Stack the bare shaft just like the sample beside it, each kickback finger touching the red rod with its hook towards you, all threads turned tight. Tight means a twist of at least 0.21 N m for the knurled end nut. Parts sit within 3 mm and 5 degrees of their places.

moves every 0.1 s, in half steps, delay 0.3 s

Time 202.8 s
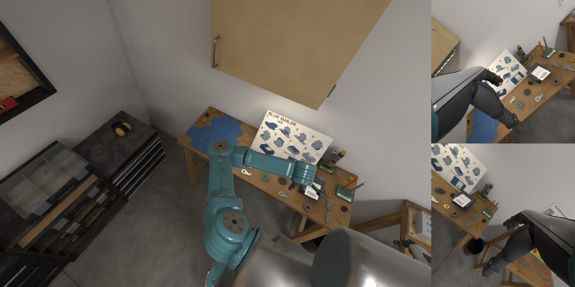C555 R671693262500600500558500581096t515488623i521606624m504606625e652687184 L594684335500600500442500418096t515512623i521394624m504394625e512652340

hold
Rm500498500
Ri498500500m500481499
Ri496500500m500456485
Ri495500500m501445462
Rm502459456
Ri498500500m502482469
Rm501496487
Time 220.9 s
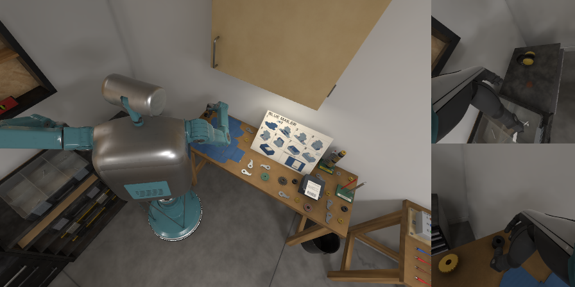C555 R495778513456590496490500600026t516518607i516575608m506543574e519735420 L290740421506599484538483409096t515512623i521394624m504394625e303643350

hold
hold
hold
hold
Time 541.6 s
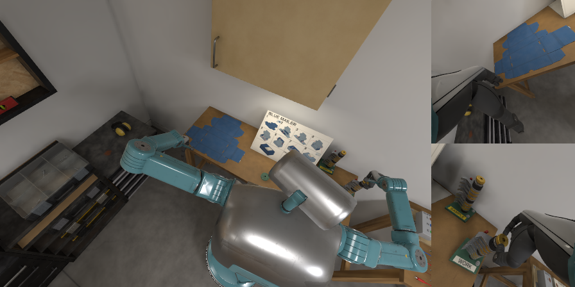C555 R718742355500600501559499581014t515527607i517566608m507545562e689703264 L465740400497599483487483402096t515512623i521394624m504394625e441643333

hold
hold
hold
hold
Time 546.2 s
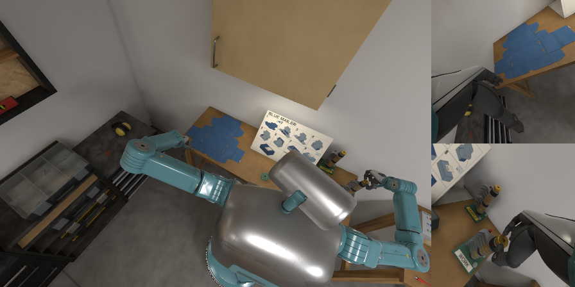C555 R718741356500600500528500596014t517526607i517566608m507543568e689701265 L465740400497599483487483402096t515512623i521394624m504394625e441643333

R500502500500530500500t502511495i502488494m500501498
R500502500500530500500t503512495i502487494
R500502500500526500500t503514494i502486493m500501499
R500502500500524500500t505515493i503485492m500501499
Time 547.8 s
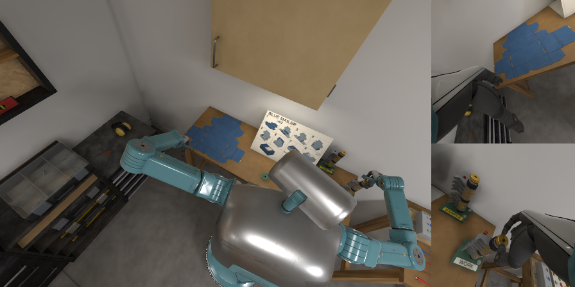C555 R718741356500600500566500575013t513527607i521565608m507545563e689704266 L465740400497599483487483402096t515512623i521394624m504394625e441643333

Rt510514493i500485493
hold
hold
hold
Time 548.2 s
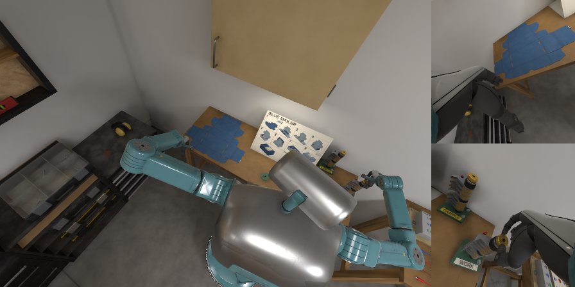C555 R718741355500600500567500574013t513527607i521565608m507545563e689704266 L465740400497599483487483402096t515512623i521394624m504394625e441643333

Rt504507497i499491496
Rt499500500i500499500
Rt499499500i500501500
Rt500498500i501502500
Rt500497500i500503500
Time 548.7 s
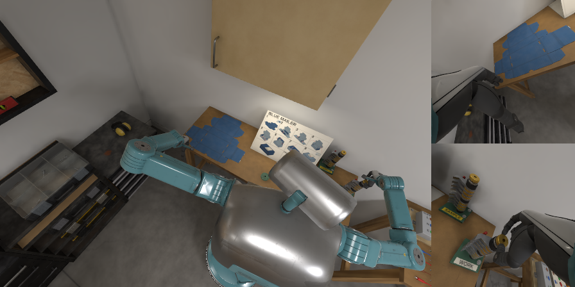C555 R718741355500600500566500575013t514527607i520566608m507545563e689704266 L465740400497599483487483402096t515512623i521394624m504394625e441643333

Rt500497500i500503500
Rt501492500i499508499m500499504
Ri497507499m500499506
Rt502496500m500500506
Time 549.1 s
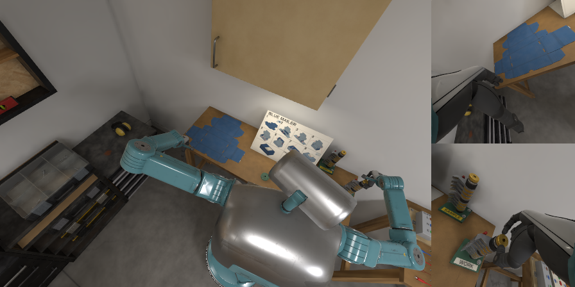C555 R718741355500600500567500574017t514525607i520568608m507545563e689704266 L465740400497599483487483402096t515512623i521394624m504394625e441643333

Ri497502500m500500506
Rm500500505
Ri499500500m500499504
R497486500
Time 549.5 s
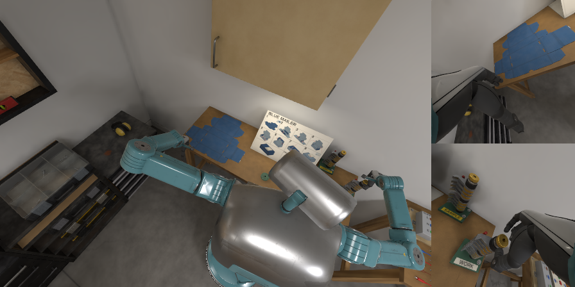C555 R718741355500600500567500574027t515518607i518575608m507544569e689704266 L465740400497599483487483402096t515512623i521394624m504394625e441643333

R494464501
R484438500
R468418498
R457404496
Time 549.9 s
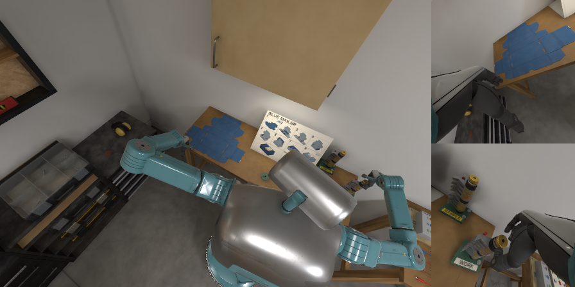C555 R718739356500600500567500574027t516518607i516576608m507543574e689703266 L465740400497599483487483402096t515512623i521394624m504394625e441643333

R456398490
R457400480
R461406469m500500501
R470430458
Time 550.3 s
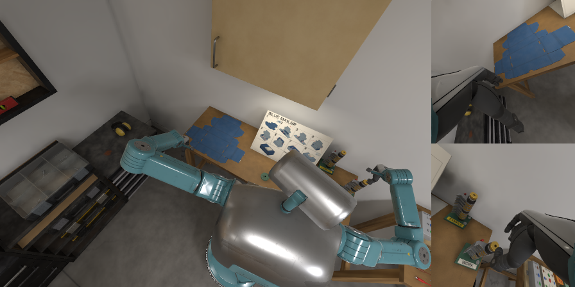C555 R711721355500600501567499574027t516518607i516576608m507543574e691699267 L465740400497599483487483402096t515512623i521394624m504394625e441643333

R479464452
R488500454
R493528461e497452428
R494544467e493402417
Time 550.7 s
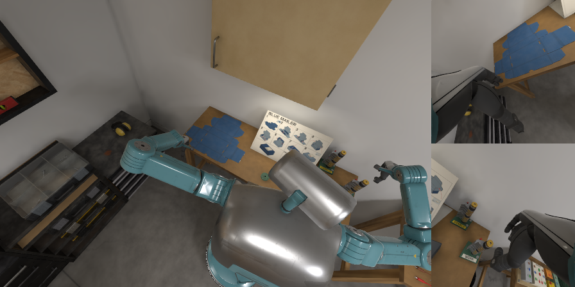C555 R703704348501600501567499574026t516518607i516576608m507543574e692692267 L465740400497599483487483402096t515512623i521394624m504394625e441643333

R493556471e485360423
R491578472e479372452
R492584475e483424476
R494570482
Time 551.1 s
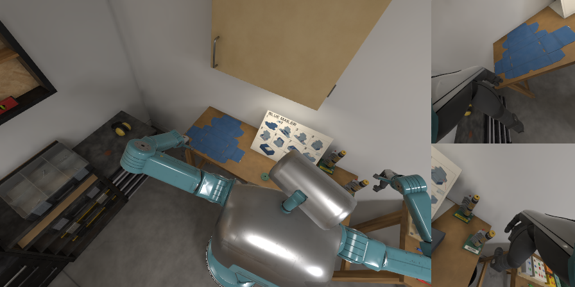C555 R702710339501600500567499574027t516518607i516576608m507543574e692680251 L466740400497599483487483402096t515512623i521394624m504394625e441643333

R498546490
R498526496500500500500
R498512499
hold
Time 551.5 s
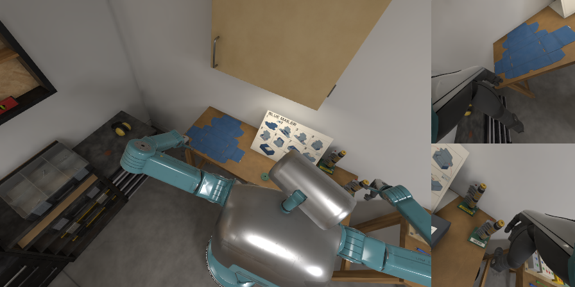C555 R700726335500600500567500574027t516518607i516576608m507543574e689662245 L465740400497599483487483402096t515512623i521394624m504394625e441643333

R500502500
hold
hold
hold
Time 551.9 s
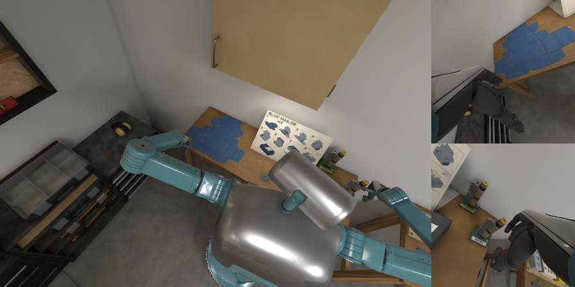C555 R700728335500600500567500574027t516518607i516576608m507543574e689663245 L465740400497599483487483402096t515512623i521394624m504394625e441643333

hold
hold
hold
hold
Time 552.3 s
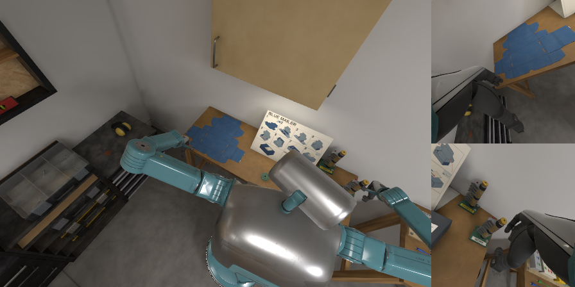C555 R700728335500600500567500574027t516518607i516576608m507543574e689663245 L465740400497599483487483402096t515512623i521394624m504394625e441643333

hold
hold
hold
hold
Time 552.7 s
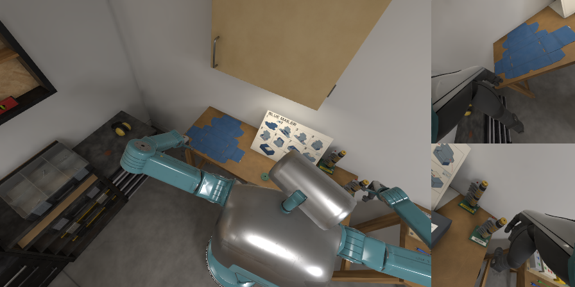C555 R700728335500600500567500574027t516518607i516576608m507543574e689663245 L465740400497599483487483402096t515512623i521394624m504394625e441643333

done
